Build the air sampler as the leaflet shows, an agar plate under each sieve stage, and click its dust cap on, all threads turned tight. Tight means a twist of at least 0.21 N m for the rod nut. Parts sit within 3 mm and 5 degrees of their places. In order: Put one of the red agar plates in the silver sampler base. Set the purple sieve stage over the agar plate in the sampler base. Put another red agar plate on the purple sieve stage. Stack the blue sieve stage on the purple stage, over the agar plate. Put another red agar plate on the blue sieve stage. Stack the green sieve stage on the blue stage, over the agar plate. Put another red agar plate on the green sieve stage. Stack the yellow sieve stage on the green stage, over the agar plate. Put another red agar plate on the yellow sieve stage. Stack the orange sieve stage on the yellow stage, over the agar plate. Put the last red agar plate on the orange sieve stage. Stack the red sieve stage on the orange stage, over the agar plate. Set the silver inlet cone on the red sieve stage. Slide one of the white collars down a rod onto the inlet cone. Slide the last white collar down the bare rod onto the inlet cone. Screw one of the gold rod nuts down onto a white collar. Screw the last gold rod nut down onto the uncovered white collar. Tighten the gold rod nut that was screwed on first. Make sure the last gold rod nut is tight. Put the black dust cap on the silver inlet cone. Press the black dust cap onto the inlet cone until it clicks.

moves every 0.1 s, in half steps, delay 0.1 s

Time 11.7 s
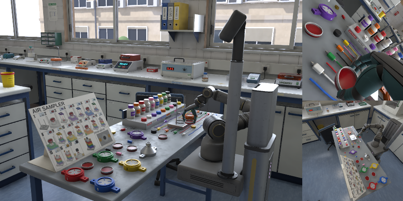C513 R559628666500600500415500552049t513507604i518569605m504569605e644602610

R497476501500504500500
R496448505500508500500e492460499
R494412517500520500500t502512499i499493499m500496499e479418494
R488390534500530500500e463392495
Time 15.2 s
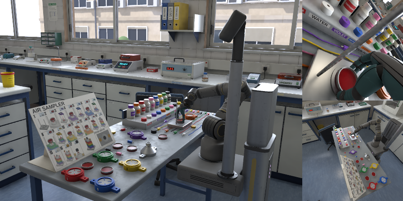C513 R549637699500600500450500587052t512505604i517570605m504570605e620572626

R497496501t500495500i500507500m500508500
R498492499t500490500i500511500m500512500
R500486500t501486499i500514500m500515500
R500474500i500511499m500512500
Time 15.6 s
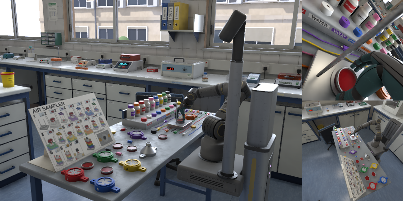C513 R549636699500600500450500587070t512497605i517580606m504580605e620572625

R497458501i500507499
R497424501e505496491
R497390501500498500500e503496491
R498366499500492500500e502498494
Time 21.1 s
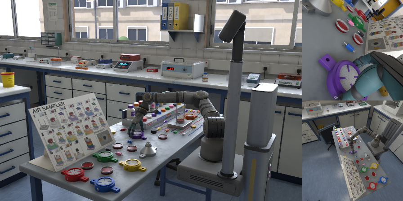C513 R481642646500600500434500425081t513489603i517590604m504589605e573592654

Rt500508501
Rt500502501m500495500
Ri500501500m500495500
Rt500503501i501500500m500501500
Rt500509501i500497501m500501500
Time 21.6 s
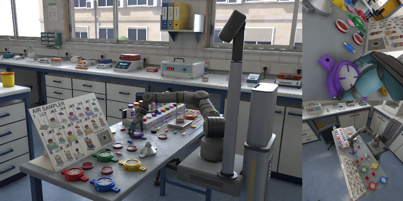C513 R481642646500600500434500425078t513495605i518587605m504584605e573592654

Rt500513501i500494502m500498500
Rt500511501m500496500
Rt500509501i499493502
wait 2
Rt500505501i500497501m500498500
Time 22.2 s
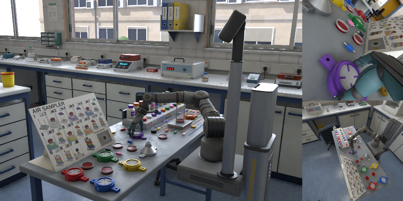C513 R481642646500600500434500425077t513496605i518587605m503585605e573592654

Rt500501500i501500500m500501500
Rt500499500i500501500
Rt500499500i500502499m500502500
Rt500499500m500503500
Rt500498500m500504500
Rt500498500
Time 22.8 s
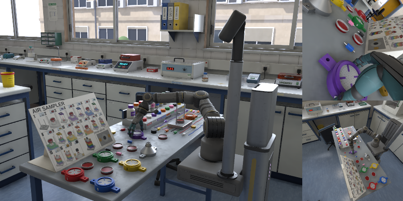C513 R481642646500600500434500425081t513495604i518588604m503587605e573592654

Rt500497499
Rt500497499
hold
hold
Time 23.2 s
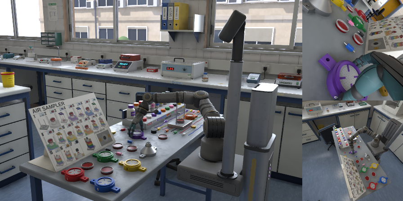C513 R481642646500600500434500425081t512490603i518589604m503589605e573592654

Rt500499500
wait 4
R500496500
R500488500
R500486500
R499488502
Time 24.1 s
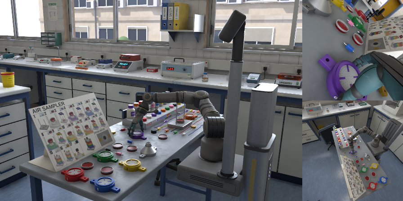C513 R481642646500600500434500425081t512490603i518589604m503589605e573592654

R499498502
R498506499
R500512500
R500512500
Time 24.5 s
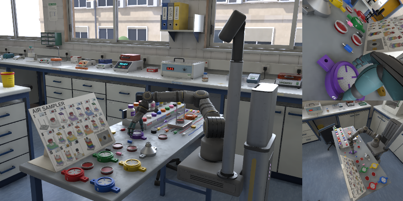C513 R481641647500600500434500425081t512490603i518589604m503589605e573592654

hold
hold
hold
R500500500t500503501i500494501m500497500
Rt500505501i500491501m500495500
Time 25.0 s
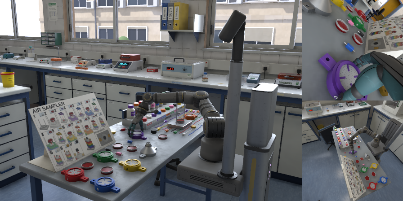C513 R481642647500600500434500425081t512490603i518588604m503589605e573593654

Rt500505501i500492501m500495500
Ri500500501m500495500
Rt500501500m500495500
Rm500495500
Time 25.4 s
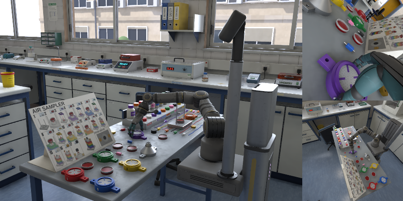C513 R481643647500600500434500425078t512493604i518585605m504583605e573593654

Rt500503501m500499500
Rt500508502i500496501
Rt500513502i500494501m500498500
Ri500493501m500497500
Rm500496500
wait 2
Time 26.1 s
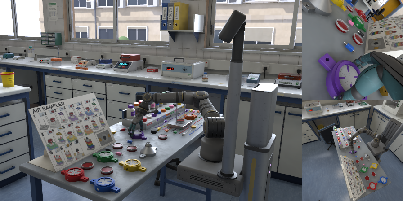C513 R481643647500600500434500425075t512496605i518584606m503582605e573593654

R499474502500506500500t501515502i499490502m500494501
R502444505500514500500t501519502i499488502m500493500
R506402513500528500500
R513374522500542500500i499487502m500493500
R525362543500550500500t500519501
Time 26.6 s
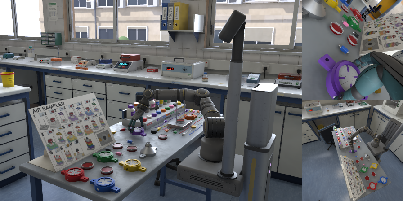C513 R481631648500600500426500433074t513496605i518583606m503582605e576585652

R539368563500554500500
R554384581500554500500
R567400592500556500500
R578416601500556500500
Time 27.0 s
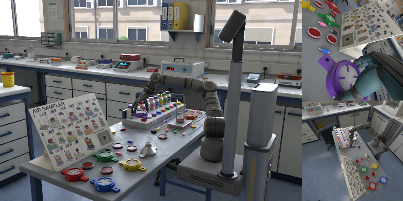C513 R489608660500600500408500462073t513496605i518583606m503582605e585574645

R590432605500556500500
R600446604501554498500
R608458601501554498500
R616466595500554500500
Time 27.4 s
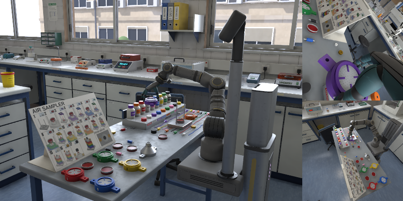C513 R503597676500600500400500491073t513496605i518583606m503582605e593570641

R623476589500556500500
R629482583500556500500
R629488572501554498500
R617492559501546498500
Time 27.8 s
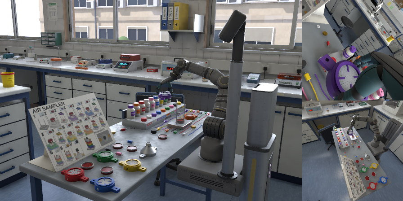C513 R525592692500600500404500526073t512496605i518583606m503582605e603567634

R596494546499538497500e533496474
R558496527500524500500
R526498511
hold
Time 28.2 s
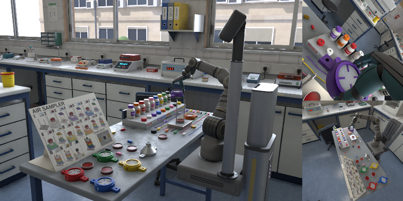C513 R544591701500600500413500550073t512496605i518583606m503582605e610566628

hold
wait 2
Rt499519501m501493500
R497500501
hold
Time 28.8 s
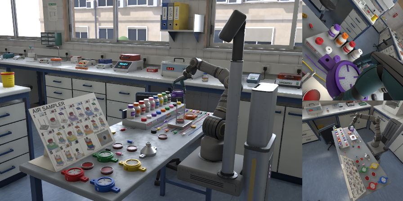C513 R545591701500600500414500550073t512496604i518583606m503582605e610566628

hold
hold
R508500495497500501500
R519500490
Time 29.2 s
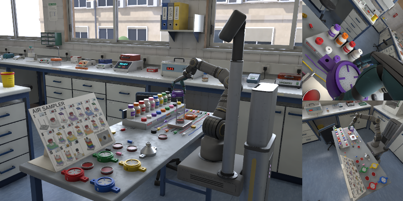C513 R544591702500600500414500550073t511496604i518583606m503582605e610566628

R524502487495500502500
R521504489
R513508492
R508510495497500501500t501519501
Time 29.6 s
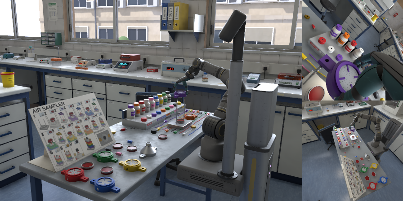C513 R549592699498600498414500550073t511496604i518583606m503582605e613566626

R503510497
R500508500
R500510500
R498514499
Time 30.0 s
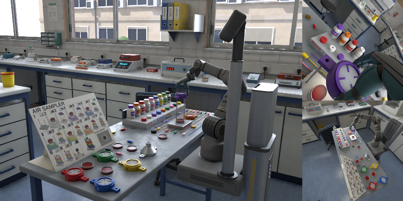C513 R549594699498600497414500550073t511496604i518583606m503582605e614567626

Rt502519502i499488501
hold
R499500502
hold
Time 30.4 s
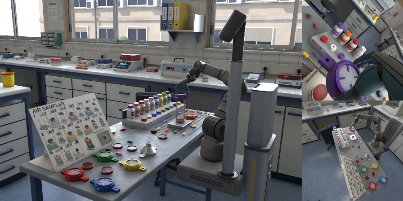C513 R549596699498600497414500550073t512496604i518582606m503581605e615567625

hold
R498514499
R498530499
R500556500
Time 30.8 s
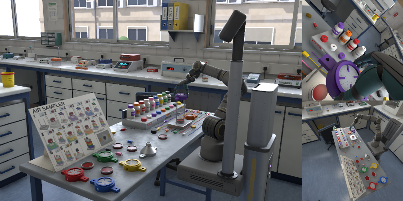C513 R549597699498600497414500550073t512496605i518583605m503581605e615567625

R500576500
R500588500
R498592499
R498590499
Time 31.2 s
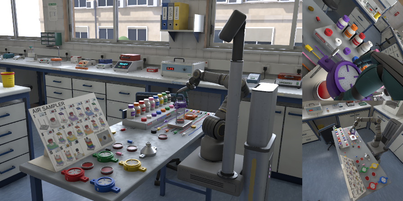C513 R549613699498600497414500550073t512496605i518583605m503581605e619570626

R498590499
R499590502
R499588502
R500568500
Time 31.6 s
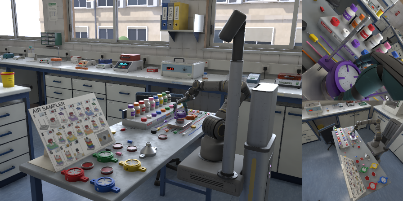C513 R549628699498600497414500550073t512496605i518583605m503581605e620573627

R498544499
R498522499
R498512499
hold
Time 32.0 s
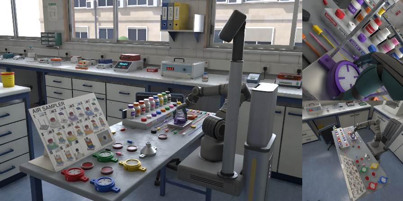C513 R549636699498600497414500550073t512496605i518583605m503581605e621575629

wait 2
Rt500509501i500494501m500496500
R500498500t500499500i500499500m500499500
Ri500501500m500501500
R499492502t500499500i500502500m500502500
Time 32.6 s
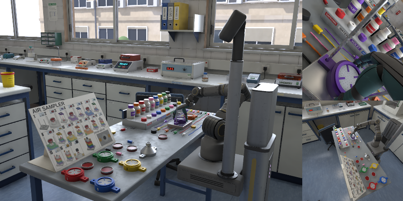C513 R549636699498600497414500550076t512494604i518583605m503582605e621575629

R499474502t500499500i500502500m500503500
R498450499t500498500i500502500m500503500
R497412497500502500500t501496499i500504499m500506500e495480483
R493384491500504500500t501497499e487470476
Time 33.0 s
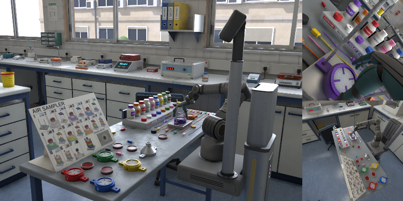C513 R549628699498600497414500551081t512491604i518588605m503586605e621573627

R475374470500508500500e481456463
R455386441501512498500e474444448
R436412413501514498500
R423438396501514498500
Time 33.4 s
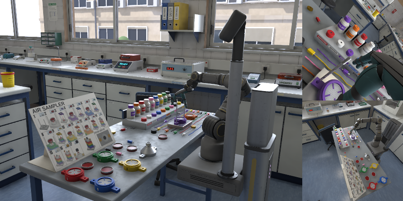C513 R544609692498600497417500555081t513489603i518589604m503589605e618567622

R416460386500514500500
R413476381498516499500e470462436
R414486379498516499500e471470445
R414492379498514499500e470474453
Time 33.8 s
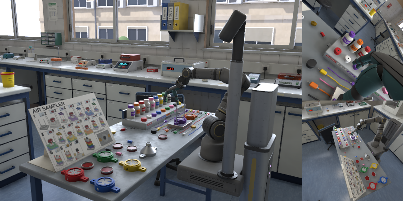C513 R527601669499600498423500564081t513489603i518589604m503589605e611556606

R412498379500514500500e467476461
R412502379500514500500e461478467
R412508379500516500500e455480473
R412510379500516500500e446480478
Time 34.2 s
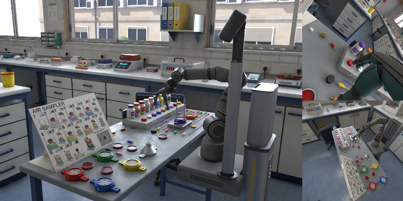C513 R511601647499600499430500571081t513489603i518589604m503589605e604552599

R413516381500514500500
R413520381500514500500
R414530384500514500500
R414538384500516500500
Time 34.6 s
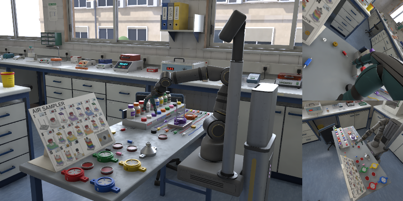C513 R496605625500600500437500577081t513489603i518589604m503589605e591548596

R419552388500516500500
R424566394499514502500
R433586408499514502500
R444602425499514502500
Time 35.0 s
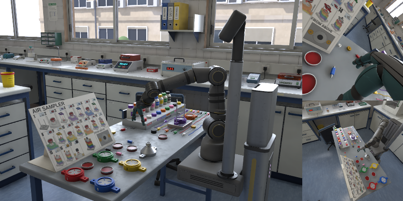C513 R481616605500600500444500583081t513489603i518589604m503589605e573548592

R463604450500514500500
R479592471500510500500
R491558488
hold
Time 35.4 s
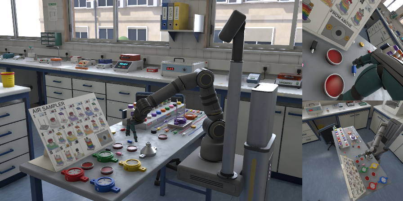C513 R476632598501600501450500587081t513489603i518589604m503589605e562550589

hold
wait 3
R501500504
hold
R501498504
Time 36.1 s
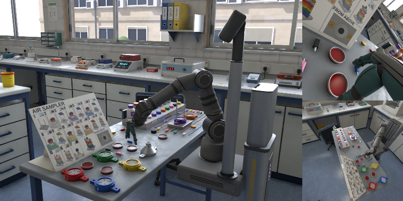C513 R476634598500600500450500587081t513489603i518589604m503589605e560551589

R501498503
hold
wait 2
R502514501t500509501i500495501m500495500
R502530501
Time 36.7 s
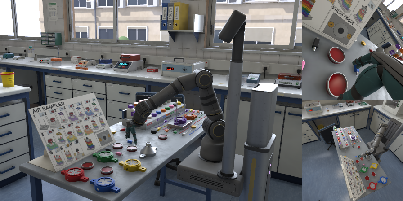C513 R476634598500600500450500587081t513491604i518587605m503588605e560551589

R502544501i500495500m500495500
R499548502i500500499m500495500
R501540503i500502499m500495500
R499528502497500501500i500503498
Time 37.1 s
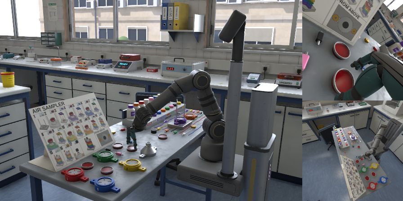C513 R476642598500600500450500587070t513498604i518579607m503581605e557552588

Ri500503498m500499500
R499506502i500503498
Ri500504498
R501500503i500504498
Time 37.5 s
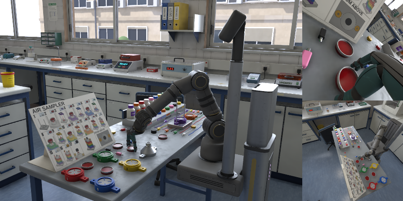C513 R476644598500600499450500587069t513498604i517579607m503580605e556553588

hold
Rt500505500i500505498m500497500
Rt500507500i500503498m500495500
Rt500507500i501503498m500495500
Rt500507500i501503498m500495500
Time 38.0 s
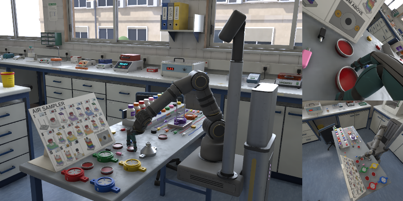C513 R476644598500600499450500587062t513503604i517580607m503577605e556553588

Rt500506500m500495500
Rt500506500i500503498m500495500
Rt500505500i500508498m500495500
Rt500503500i500506498m500499500
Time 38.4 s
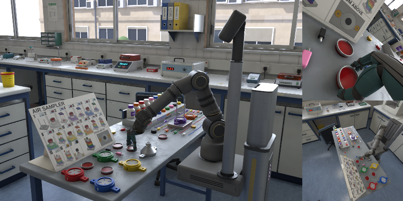C513 R476644598500600499450500587055t513509604i518581607m503572605e556553588

Rt500507500i500502500m500498500
Rt500511499i500496501m500497499
R500496500i500495501m500496499
R501476503i500496501m501493499
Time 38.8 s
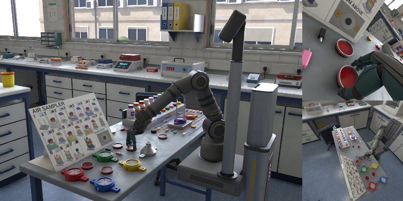C513 R476644598500600499450500587053t514512604i518582606m503574605e556553588

R502448505500498500500i500497500
R507410511500494500500i500498500m501491499
R512382519500492500500
R522368533500490500500t499508499
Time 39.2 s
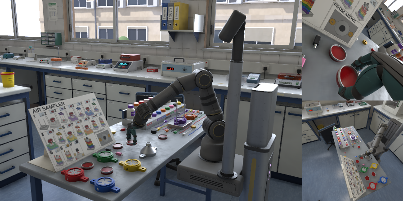C513 R477630600500600500448500585050t514513604i518577607m503574605e564550590

R534368546500490500500
R545378565500488500500
R554390579500488500500
R564406593501488498500
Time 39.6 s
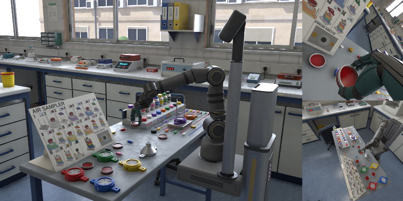C513 R485608610499600499442500581050t514513604i518577607m503574605e580547593

R570420600501488498500e582506521
R576434606501488498500e577510522
R579444611498488499500e572512520
R581454617500490500500e563514514
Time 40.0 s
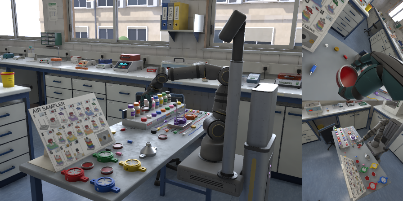C513 R497596626500600499436500577050t514513604i518577607m503574605e591548596

R581460617500490500500e555516513
R583468617501488498500e546516514
R582474619501488498500e538514518
R584480622501488498500e530514522
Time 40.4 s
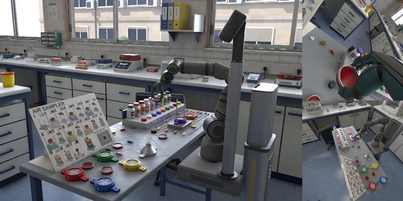C513 R514588650500600499431501572050t514513604i518577607m503574605e604552599

R584486620503490499500e523512525
R584490620503490499500e517512530
R584492620502488501500e512512536
R584498622500488500500e509514546
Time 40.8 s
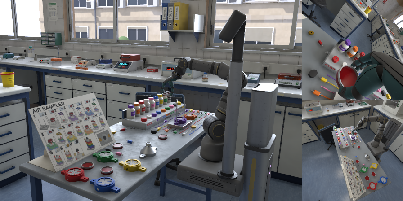C513 R529586671500600499426500567050t514513604i518577607m503574605e608554605

R584504622500488500500e507518556
R583522617501490498500e512526562
R576546608503490499500
R556584580503488499500
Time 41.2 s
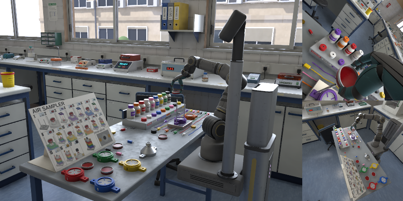C513 R543588690500600499421501562050t514513604i518577607m503574605e609557613

R534616548501488498500
R514638520501488498500
R502640505500490500500
R498624499502490501500
